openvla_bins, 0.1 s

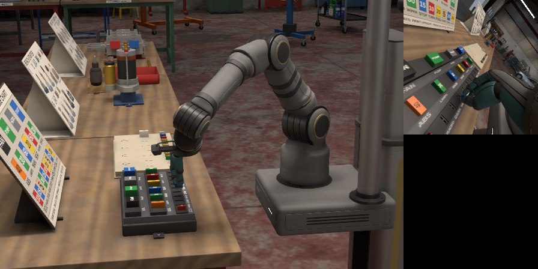R -54 111 1584, 0 94 35, -19 -35 92, 0, tips 12 32 104, 20 45 105, 5 44 105. Base. Camera 628, -1 -96 -29

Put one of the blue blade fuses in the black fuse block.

128 133 125 128 128 128 0 128 128 128 128 128 128 128 128 128 128 128 128
